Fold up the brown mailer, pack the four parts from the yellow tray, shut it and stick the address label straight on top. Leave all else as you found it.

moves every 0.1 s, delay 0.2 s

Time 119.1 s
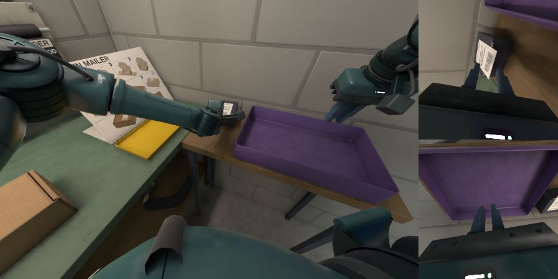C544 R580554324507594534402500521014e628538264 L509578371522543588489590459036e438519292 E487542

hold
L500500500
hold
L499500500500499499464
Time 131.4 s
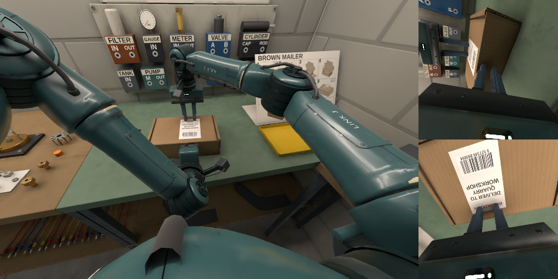C543 R478581362500600501400500490024e540534319 L483587329490534593504594466012e441511290 E487542

R502504477
R502504475
R502504475
R502504475
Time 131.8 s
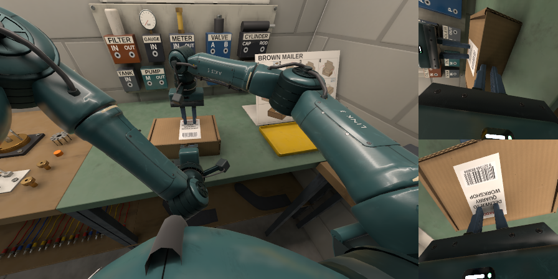C543 R479581355499600502400500491024e545534320 L483587329490535593504594466012e441511290 E487542

R502503474
R502503474
R503503476
R502503479
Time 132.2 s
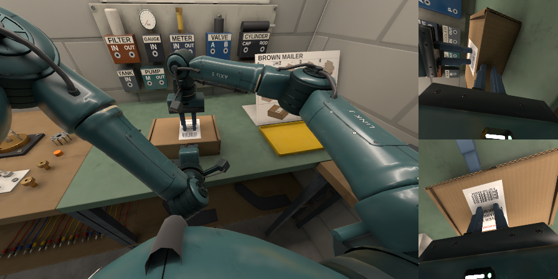C543 R480581345499600502400500491024e551534320 L483587329490535593504594466012e441511290 E487542

R502503482
R501503485
R501503490
R501503495
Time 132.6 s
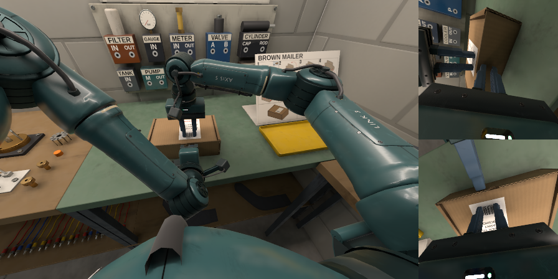C543 R481581338500600501400500491024e554534320 L483587329490535593504594466011e441511290 E487542

R501503497
hold
hold
R501491498498499499516 L496492497495500500528
R502480499 L493483493488500499500
